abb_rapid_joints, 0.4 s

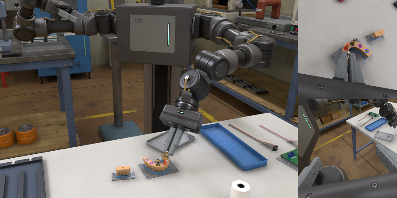R joints 76 64 -26 122 -65 51 -97, 379 -226 340, -8 90 -42, 99 13 10, 110. L joints 84 34 -87 78 -44 -23 110, 772 231 51, 70 -19 -68, -22 -97 5, 5. Torso joints 606. Camera 1465 377 480, -89 -26 -37, -28 96 0
T_ROB_R: MoveAbsJ [75.6,63.7,-26.3,122.4,-65.1,50.9,-97.1], vmax, fine, tool0;
T_ROB_R: g_MoveTo 110.0;
T_ROB_L: MoveAbsJ [83.8,34.4,-87.0,77.6,-43.6,-23.4,109.9], vmax, fine, tool0;
T_ROB_L: g_MoveTo 4.8;
Set_torso [606.3];

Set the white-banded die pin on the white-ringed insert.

T_ROB_L: MoveAbsJ [83.3,34.4,-87.1,77.8,-43.1,-23.7,109.7], vmax, fine, tool0;
T_ROB_L: g_MoveTo 4.3;
